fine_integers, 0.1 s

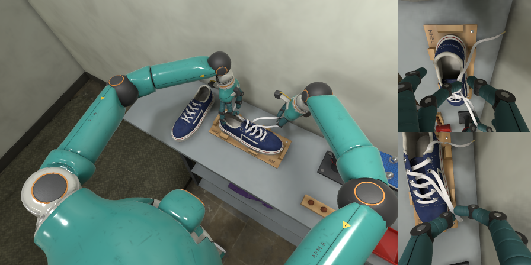R 618 -90 913, 15 27 -95, 99 -3 15, 15, tips 0 -17 146, 12 -8 133, -12 37 146. L 569 71 906, 5 -26 -97, 100 -5 7, 37, tips 0 12 145, 12 -72 146, -12 -11 147. Base. Camera 144 -131 1693, 31 31 -90, 54 -84 -10
61817,-8997,91267,-21378,-21302,-4689,1458,0,-1704,14565,1152,-816,13318,-1152,3745,14646,56859,7118,90606,21211,19944,-2058,3709,0,1238,14525,1152,-7225,14619,-1152,-1136,14672,0,0,0

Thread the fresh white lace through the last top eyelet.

61799,-9366,89974,-21436,-20673,-4742,1357,0,-1606,14533,1152,-806,13302,-1151,3803,14649,55937,6340,90800,22808,18409,-1858,3699,0,1246,14522,1151,-7252,14611,-1151,-1100,14685,5,0,-1
